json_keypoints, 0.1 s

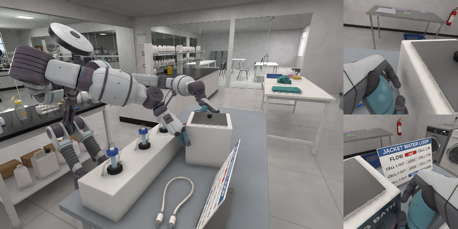R 928 -17 970, 25 43 -87, 76 -64 -10, 11, tips 23 36 133, 26 80 135, 8 54 93. L 935 223 958, 5 -59 -81, -93 -33 18, 10, tips 24 -37 133, 26 -80 135, 8 -55 93. Base. Camera 1274 -658 1360, -52 79 -33, 84 54 -2
{"right": {"points": [897.8, -68.1, 1074.8, 915.8, -7.0, 971.9, 939.2, -26.6, 968.9], "thumb": [22.7, 35.8, 133.4], "index": [26.2, 79.8, 135.0], "middle": [8.4, 54.0, 93.3]}, "left": {"points": [928.7, 293.8, 1055.0, 921.3, 218.1, 961.0, 949.1, 228.0, 955.7], "thumb": [23.9, -36.8, 133.0], "index": [26.2, -79.6, 135.1], "middle": [8.1, -54.7, 93.1]}, "base": [0.0, 0.0, 0.000]}

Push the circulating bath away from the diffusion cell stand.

{"right": {"points": [895.3, -64.7, 1051.5, 914.1, -3.9, 948.7, 936.7, -23.0, 945.9], "thumb": [24.1, 36.5, 133.1], "index": [26.1, 79.9, 135.0], "middle": [8.4, 54.0, 93.4]}, "left": {"points": [927.4, 293.6, 1029.3, 920.5, 217.9, 935.3, 948.2, 227.7, 930.1], "thumb": [23.9, -37.0, 132.9], "index": [25.9, -79.0, 135.4], "middle": [8.1, -54.8, 93.2]}}
